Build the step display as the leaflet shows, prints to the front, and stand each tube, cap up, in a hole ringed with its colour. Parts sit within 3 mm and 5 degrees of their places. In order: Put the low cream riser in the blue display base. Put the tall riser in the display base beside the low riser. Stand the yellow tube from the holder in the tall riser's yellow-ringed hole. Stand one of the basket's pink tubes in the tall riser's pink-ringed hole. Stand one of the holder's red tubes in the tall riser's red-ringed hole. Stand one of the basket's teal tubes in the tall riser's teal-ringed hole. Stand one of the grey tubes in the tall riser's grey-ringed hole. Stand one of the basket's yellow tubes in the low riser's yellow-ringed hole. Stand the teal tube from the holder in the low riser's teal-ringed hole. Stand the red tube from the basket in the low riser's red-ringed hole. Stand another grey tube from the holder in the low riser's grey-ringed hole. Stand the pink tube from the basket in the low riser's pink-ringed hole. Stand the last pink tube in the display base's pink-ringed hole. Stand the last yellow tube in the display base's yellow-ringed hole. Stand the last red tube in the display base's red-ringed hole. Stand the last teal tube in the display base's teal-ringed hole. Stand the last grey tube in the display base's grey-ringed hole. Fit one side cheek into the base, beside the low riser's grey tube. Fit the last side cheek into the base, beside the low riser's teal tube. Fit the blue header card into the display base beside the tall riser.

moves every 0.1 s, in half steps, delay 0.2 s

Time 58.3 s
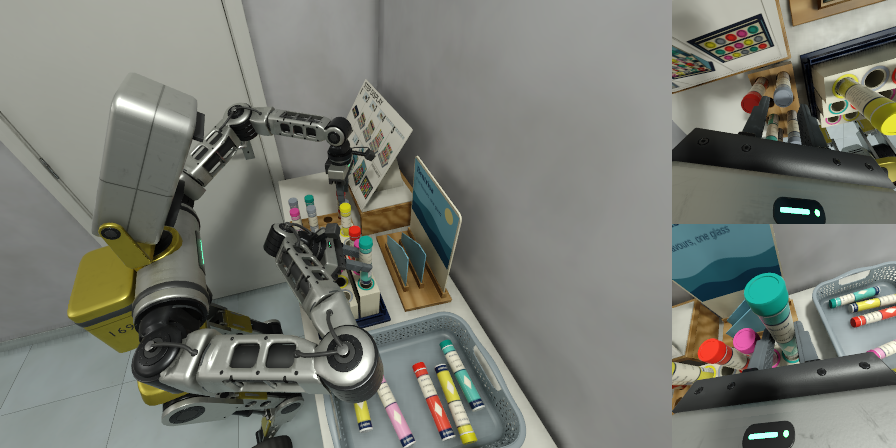C544 R510639360583554513515500401028e499606290 L495648433501600500475500403040e426591454

R500526500e498492507 L500536502
R500528500e499496504 L500546500
R500542500e501512506 L500548500
R500554500 L498546500
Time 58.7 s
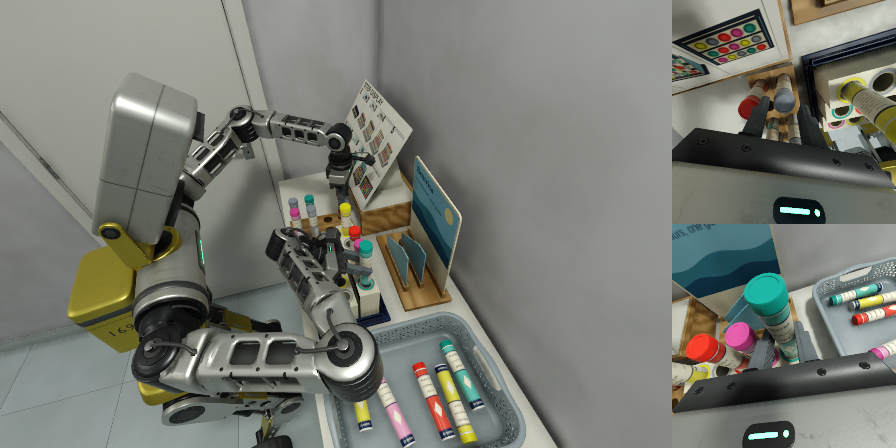C544 R510645360583554512515500401028e499606291 L496655433501600500475500403040e427594455

R500546500 L500534500
R500532498 L500524500
R498516499
hold
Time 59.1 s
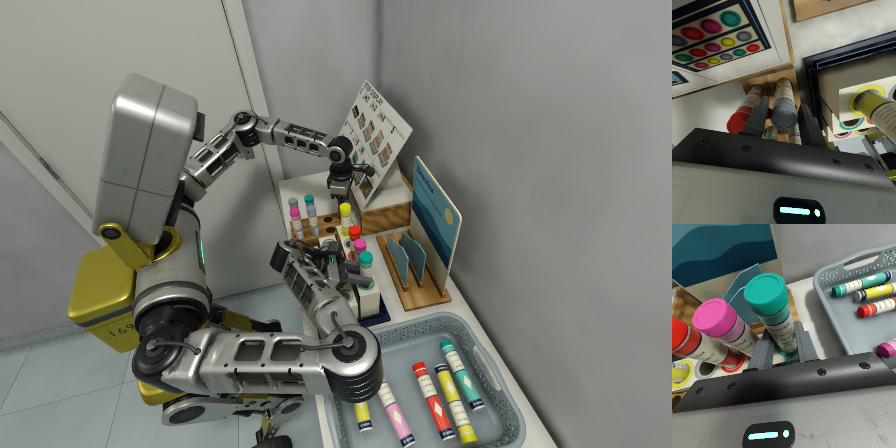C544 R510654360583554513515500401028e500611292 L496663434501600500475500403040e427597456

R500502500 L500500500
hold
R500502500498500500510 L500500500500500500460
hold
hold
